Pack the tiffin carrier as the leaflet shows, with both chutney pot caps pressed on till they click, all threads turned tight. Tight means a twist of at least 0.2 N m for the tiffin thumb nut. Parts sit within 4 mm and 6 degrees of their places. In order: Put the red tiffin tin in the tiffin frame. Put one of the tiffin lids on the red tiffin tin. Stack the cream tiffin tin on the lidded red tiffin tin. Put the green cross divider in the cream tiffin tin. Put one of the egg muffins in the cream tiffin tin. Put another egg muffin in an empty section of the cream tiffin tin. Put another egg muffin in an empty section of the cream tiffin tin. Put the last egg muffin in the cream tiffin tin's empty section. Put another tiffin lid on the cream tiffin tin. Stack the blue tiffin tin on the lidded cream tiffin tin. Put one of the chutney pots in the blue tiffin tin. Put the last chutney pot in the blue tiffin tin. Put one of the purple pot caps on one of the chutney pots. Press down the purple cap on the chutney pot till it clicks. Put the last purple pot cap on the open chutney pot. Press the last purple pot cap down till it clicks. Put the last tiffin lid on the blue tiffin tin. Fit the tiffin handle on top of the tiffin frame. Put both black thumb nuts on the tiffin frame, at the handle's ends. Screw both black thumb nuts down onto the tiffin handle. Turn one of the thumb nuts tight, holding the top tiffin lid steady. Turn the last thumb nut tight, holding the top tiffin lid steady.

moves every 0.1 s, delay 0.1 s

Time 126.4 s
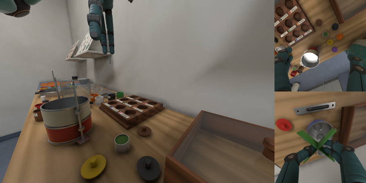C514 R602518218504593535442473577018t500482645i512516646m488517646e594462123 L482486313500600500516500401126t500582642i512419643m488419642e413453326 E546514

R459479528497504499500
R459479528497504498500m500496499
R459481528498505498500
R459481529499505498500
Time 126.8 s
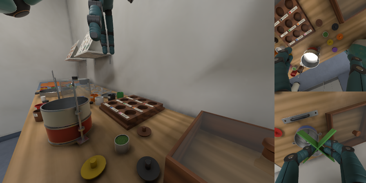C514 R584509230509595531447478582018t500481645i512516646m488517646e606473146 L482487313500600500516500401126t500582642i512419643m488419642e413453326 E546514

R458482529499505497500
R458483529500505497500e499472570
R458484530501505497500e490457562
R459486531502505497500e483456558
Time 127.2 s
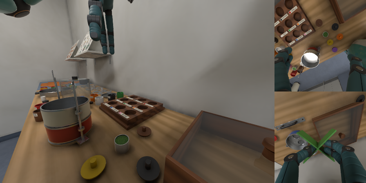C514 R566501243516595529453482586018t500481645i512516646m488517646e610468178 L482486313500600500516500401126t500582642i512419643m488419642e413453326 E546514

R459488532503505497500t500507498i500495499m500494498e476461558
R461490534502506497500m500493498e471464555
R463491537502506498500m500494498e466468550
R467493541501506500500t500505498m500495498e466480545
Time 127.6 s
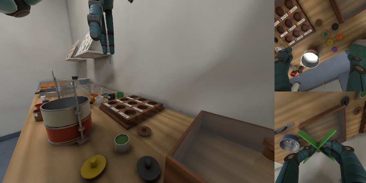C514 R548495257523593529459482590018t500482645i512516647m488517646e600450204 L482486313500600500516500401126t500582642i512419643m488419642e413453326 E546514

R473497544498506503500t500506498e469494541
R483500546494507507500t500507498i500494498m500494498
R492501546492507510500t500508497
R501503541490506512500
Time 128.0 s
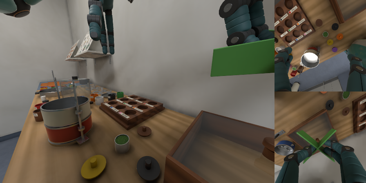C514 R536494276522595523469485594018t500481645i512516647m488516646e586445222 L482486313500600500516500401126t500582642i512419643m488419642e413453326 E546514

R506504535490505513500
R508503528491504511500t500506498i500495498
R508502521493503509500t500507498
R506502514495502506500t500505499i500496499m500496499
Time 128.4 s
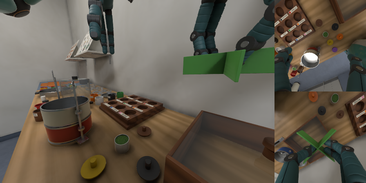C514 R537495291506600506479496598018t500482645i512516646m488516646e580451231 L482486313500600500516500401126t500582642i512419643m488419642e413453326 E546514

R504502509497502503500
R502501504499501501500
hold
hold
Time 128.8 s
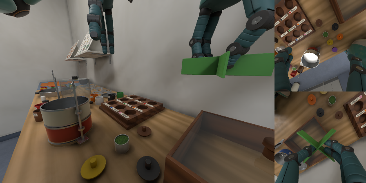C514 R539496295500600500482500598018t500481645i512516647m488517646e577453233 L482486313500600500516500401126t500582642i512419643m488419642e413453326 E546514

hold
B499501500
B498503500
B496507500
B494511500
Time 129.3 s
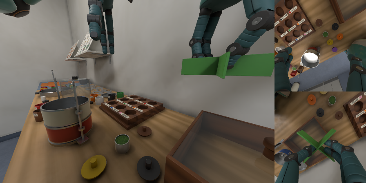C514 R539496295500600500482500598018t500481645i512516647m488517646e577453233 L482486313500600500516500401126t500582642i512419643m488419642e412453326 E546514

B492515500
B491518500
B489521500
B487524500
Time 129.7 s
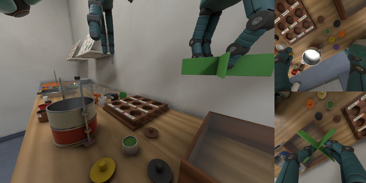C514 R539496295500600500482499598018t500481645i512516647m488517646e578453233 L482486313500600500516500401126t500582642i512419643m488419642e412453326 E546514

B486527500
B484530500
B483532500
B482533500
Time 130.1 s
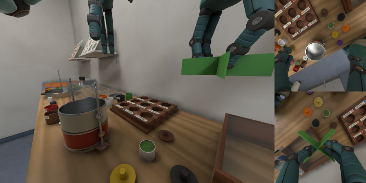C514 R539496295500600500482499598018t500481645i512516647m488517646e577453233 L482486313500600500516500401126t500582642i512419643m488419642e412453326 E546514

B481535500
B481537500
B480538500
B480538500
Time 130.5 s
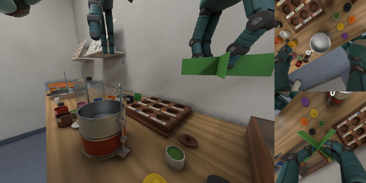C514 R539496295500600501482499598018t500481645i512516647m488517646e577453233 L482486313500600500516500401126t500582642i512419643m488419642e412453326 E546514

B480538500
B480538500
B480537500
B480536500
